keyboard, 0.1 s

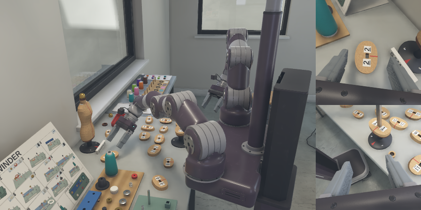R 253 599 1295, -54 65 -53, -69 1 72, 66. L -223 683 1116, -56 66 -50, -65 3 76, 78. Base. Camera 756, -1 41 91, 100 3 0

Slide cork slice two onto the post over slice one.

L> a1 s1 q1
